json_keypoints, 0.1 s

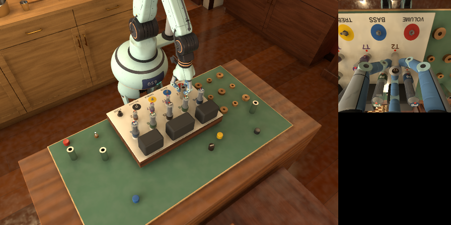R 343 -19 126, 1 0 -100, 51 86 1, 19, tips 0 -15 145, 16 9 145, -16 10 145. Base. Camera 1014 -583 999, -52 38 -77, 57 82 3
{"arm": {"points": [342.1, -19.3, 245.7, 333.4, -36.0, 125.6, 353.0, -2.5, 125.8], "thumb": [0.0, -15.4, 145.1], "index": [15.9, 9.5, 144.9], "middle": [-15.6, 9.7, 144.7]}, "base": [0.0, 0.0, 0.000]}

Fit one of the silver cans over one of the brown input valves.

{"arm": {"points": [342.0, -19.6, 230.2, 330.9, -38.8, 110.2, 353.5, -0.3, 110.3], "thumb": [0.0, 14.6, 124.1], "index": [-21.1, -12.5, 112.9], "middle": [21.4, -12.3, 113.7]}, "base": [-0.1, 0.0, 0.000]}
